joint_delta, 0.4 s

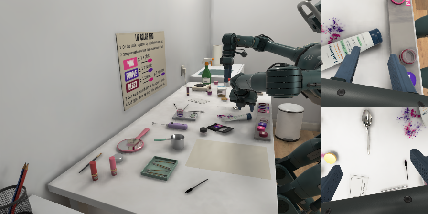R joints 107 30 -91 92 -75 97 -117, 468 -109 190, 0 0 -100, 0 100 0, 110. L joints 101 56 -110 123 -60 48 -51, 351 83 84, -12 -63 -77, -98 21 -1, 46. Torso joints 260. Base. Camera 296 1169 458, 40 -86 -32, -91 -41 -5

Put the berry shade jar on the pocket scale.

R500500500500500500500500 L480503504579510547406500 B500500500
